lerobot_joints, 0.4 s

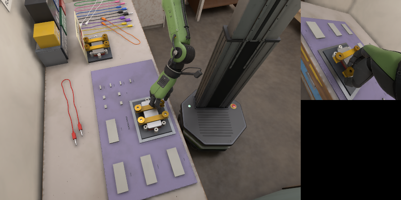R joints -39 49 104 -49 84, 271 -463 70, -1 1 -100, 68 -73 -1, 32, tips 15 23 124, 24 69 125, 6 70 125, -10 40 66. Torso joints 921. Base. Camera 651 -512 728, -51 0 -86, 0 100 1
{"j1.pos": -38.7, "j2.pos": 49.2, "j3.pos": 103.8, "j4.pos": -49.0, "j5.pos": 84.3, "grip.pos": 34, "thumb_x.pos": 15.3, "thumb_y.pos": 22.7, "thumb_z.pos": 124.0, "index_x.pos": 23.9, "index_y.pos": 69.5, "index_z.pos": 125.0, "middle_x.pos": 6.3, "middle_y.pos": 70.4, "middle_z.pos": 124.8, "ring_x.pos": -9.9, "ring_y.pos": 40.3, "ring_z.pos": 66.1, "t1.pos": 921.5, "forward.pos": 0.0, "left.pos": 0.0, "turn_left.pos": 0.0}

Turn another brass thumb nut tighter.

{"j1.pos": -38.7, "j2.pos": 49.2, "j3.pos": 103.8, "j4.pos": -49.0, "j5.pos": 84.3, "grip.pos": 22, "thumb_x.pos": 15.4, "thumb_y.pos": 28.1, "thumb_z.pos": 124.0, "index_x.pos": 23.9, "index_y.pos": 64.3, "index_z.pos": 125.0, "middle_x.pos": 6.3, "middle_y.pos": 63.4, "middle_z.pos": 124.8, "ring_x.pos": -9.8, "ring_y.pos": 40.3, "ring_z.pos": 66.2, "t1.pos": 921.5, "forward.pos": 0.0, "left.pos": 0.0, "turn_left.pos": 0.0}
